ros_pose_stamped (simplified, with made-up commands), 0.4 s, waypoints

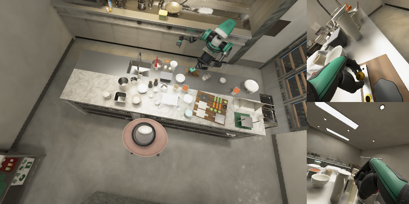R 517 -397 284, 68 48 -55, 63 1 78, 0, tips 21 44 80, 18 48 125, 6 43 75, -10 40 66, -22 39 60. L 609 -8 72, 0 1 -100, -74 67 1, 22, tips 15 -26 124, 24 -64 125, 6 -62 125, -10 -43 56, -22 -42 51. Base. Camera 2076 363 1925, -30 -22 -93, -69 73 5
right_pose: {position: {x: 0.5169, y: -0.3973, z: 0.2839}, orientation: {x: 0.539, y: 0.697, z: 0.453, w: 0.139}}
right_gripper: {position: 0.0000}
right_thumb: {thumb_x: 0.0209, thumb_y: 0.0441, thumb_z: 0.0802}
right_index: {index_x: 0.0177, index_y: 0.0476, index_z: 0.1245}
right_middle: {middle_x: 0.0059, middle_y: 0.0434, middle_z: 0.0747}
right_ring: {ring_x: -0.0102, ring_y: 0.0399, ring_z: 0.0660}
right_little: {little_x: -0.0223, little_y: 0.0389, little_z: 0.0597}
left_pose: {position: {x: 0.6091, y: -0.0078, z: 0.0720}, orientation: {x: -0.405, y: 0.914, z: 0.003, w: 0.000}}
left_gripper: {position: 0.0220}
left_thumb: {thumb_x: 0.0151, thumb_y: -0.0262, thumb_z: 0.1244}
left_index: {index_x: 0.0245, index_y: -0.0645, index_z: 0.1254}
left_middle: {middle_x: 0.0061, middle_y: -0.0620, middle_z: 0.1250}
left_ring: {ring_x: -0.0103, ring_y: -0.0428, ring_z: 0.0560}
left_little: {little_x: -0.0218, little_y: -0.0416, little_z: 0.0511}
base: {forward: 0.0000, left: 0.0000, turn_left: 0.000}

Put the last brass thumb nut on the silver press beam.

right_pose: {position: {x: 0.5167, y: -0.3979, z: 0.2837}, orientation: {x: 0.539, y: 0.697, z: 0.453, w: 0.139}}
right_thumb: {thumb_x: 0.0209, thumb_y: 0.0442, thumb_z: 0.0802}
right_index: {index_x: 0.0171, index_y: 0.0474, index_z: 0.1245}
right_middle: {middle_x: 0.0066, middle_y: 0.0437, middle_z: 0.0740}
right_ring: {ring_x: -0.0103, ring_y: 0.0399, ring_z: 0.0666}
right_little: {little_x: -0.0223, little_y: 0.0389, little_z: 0.0596}
left_pose: {position: {x: 0.6104, y: -0.0046, z: 0.0664}, orientation: {x: -0.405, y: 0.914, z: 0.004, w: 0.000}}
left_gripper: {position: 0.0073}
left_thumb: {thumb_x: 0.0161, thumb_y: -0.0353, thumb_z: 0.1224}
left_index: {index_x: 0.0231, index_y: -0.0585, index_z: 0.1239}
left_middle: {middle_x: 0.0060, middle_y: -0.0584, middle_z: 0.1237}
left_ring: {ring_x: -0.0101, ring_y: -0.0424, ring_z: 0.0563}
left_little: {little_x: -0.0214, little_y: -0.0416, little_z: 0.0511}
base: {forward: -0.0001, left: 0.0000, turn_left: 0.000}
